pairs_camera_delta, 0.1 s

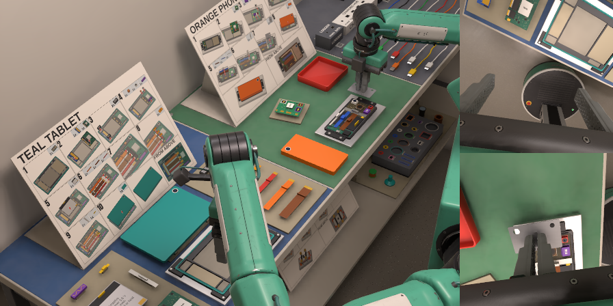R 359 -181 2088, 3 74 67, 81 37 -45, 5. L 6 156 1471, 4 75 66, 34 -63 70, 110. Base. Camera 1318, -4 -75 -66

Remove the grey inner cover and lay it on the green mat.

R: position x=+8 y=-32 z=+39 rotation rx=+0.0 ry=-0.3 rz=-0.3 grip=-5 | L: position x=+0 y=+0 z=+0 | base forward=+0 left=+0 turn_left=+0.0
